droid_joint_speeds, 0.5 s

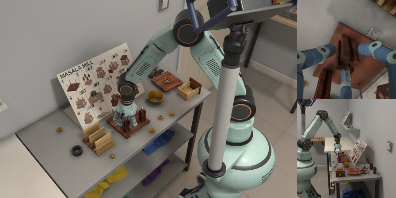R joints -36 28 114 -10 31 45, 368 268 77, 6 1 -100, 100 -1 6, 39, tips 0 -26 146, 25 14 146, -25 13 147. Torso joints 305. Base. Camera -310 814 1049, 51 -52 -68, -70 -71 2

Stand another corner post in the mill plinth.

[0.00, -0.09, 0.00, 0.02, 0.08, -0.03, 0.62, 0.000, -0.013, 0.001, 0.008, 0.005, 0.001, -0.008, 0.005, 0.001, 0.000, 0.000, 0.000, 0.000]
